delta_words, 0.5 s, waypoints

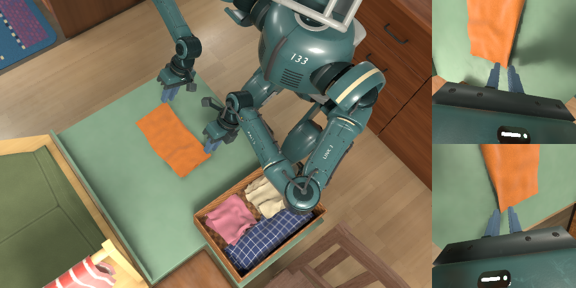R -107 1172 703, -33 91 -26, -72 -42 -54, 18. L 33 1172 527, -35 90 -25, 72 43 55, 18. Base. Camera 1212, 4 91 42, 100 -4 0

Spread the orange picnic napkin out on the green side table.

R right 4 up 10 away 2 tipaway 2 tipright 1 open 3 L right 4 up 10 away 4 tipaway 0 open 4
